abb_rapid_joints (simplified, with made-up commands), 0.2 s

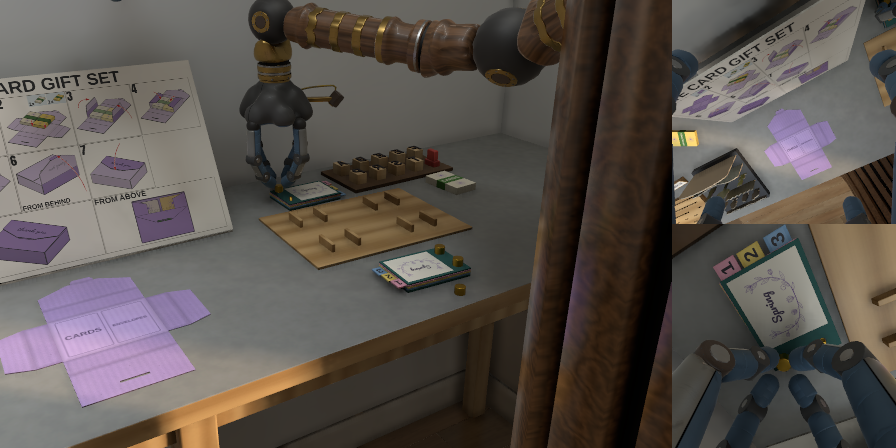R joints 13 60 -61 59 -131 96 104, 839 -86 47, 0 0 -100, -36 93 0, 21, tips 0 -20 179, 20 0 178, 0 20 179, -20 -1 179. L joints -41 102 82 84 -98 -98 64, 774 241 406, 4 -2 -100, 32 -95 3, 195, tips 0 110 179, 110 0 179, 0 -110 179, -110 0 179. Torso joints 365. Camera -255 396 470, 80 -44 -40, -48 -87 0
T_ROB_R: MoveAbsJ [13.4,60.2,-60.9,58.8,-130.8,95.7,104.3], v10, fine, tool0;
T_ROB_R: g_MoveTo 20.8;
T_ROB_R: Set_thumb [0.0,-20.3,179.1];
T_ROB_R: Set_index [19.9,0.2,178.3];
T_ROB_R: Set_middle [0.2,20.1,178.7];
T_ROB_R: Set_ring [-19.9,-0.6,178.6];
T_ROB_L: MoveAbsJ [-40.7,102.0,82.3,84.3,-98.5,-97.6,63.9], v10, fine, tool0;
T_ROB_L: g_MoveTo 195.4;
T_ROB_L: Set_thumb [0.0,109.7,178.9];
T_ROB_L: Set_index [109.8,0.0,178.8];
T_ROB_L: Set_middle [0.0,-109.8,178.8];
T_ROB_L: Set_ring [-109.8,0.0,178.8];
Set_torso [365.4];

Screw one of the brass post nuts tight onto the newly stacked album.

T_ROB_R: MoveAbsJ [14.5,62.0,-64.5,59.2,-127.2,94.5,81.0], v80, fine, tool0;
T_ROB_R: g_MoveTo 22.2;
T_ROB_R: Set_thumb [0.0,-20.7,179.2];
T_ROB_R: Set_index [20.5,0.2,178.5];
T_ROB_R: Set_middle [0.3,20.8,178.9];
T_ROB_R: Set_ring [-20.6,-0.6,178.7];
